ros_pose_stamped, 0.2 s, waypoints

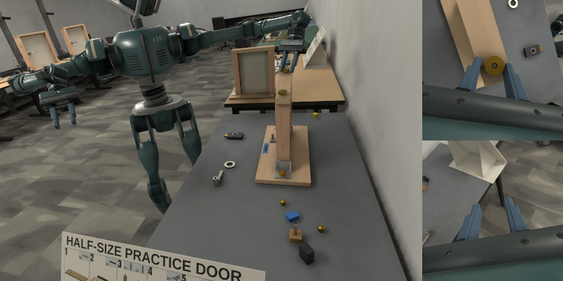R 524 -309 1116, 81 7 -58, 9 -100 0, 38. L 385 557 1082, 23 -44 -87, -88 -47 1, 37. Base. Camera 1360 -29 1378, -86 18 -48, 28 95 -14
right_pose: {position: {x: 0.5244, y: -0.3089, z: 1.1157}, orientation: {x: -0.888, y: -0.043, z: -0.457, w: 0.019}}
right_gripper: {position: 0.0380}
left_pose: {position: {x: 0.3854, y: 0.5568, z: 1.0820}, orientation: {x: 0.828, y: -0.497, z: 0.219, w: 0.137}}
left_gripper: {position: 0.0367}
base: {forward: 0.0000, left: 0.0000, turn_left: 0.000}

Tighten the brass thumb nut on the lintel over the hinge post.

right_pose: {position: {x: 0.5242, y: -0.3091, z: 1.1158}, orientation: {x: -0.888, y: -0.042, z: -0.457, w: 0.019}}
left_pose: {position: {x: 0.3846, y: 0.5553, z: 1.0829}, orientation: {x: 0.922, y: -0.286, z: 0.249, w: 0.081}}
base: {forward: 0.0002, left: -0.0002, turn_left: 0.000}
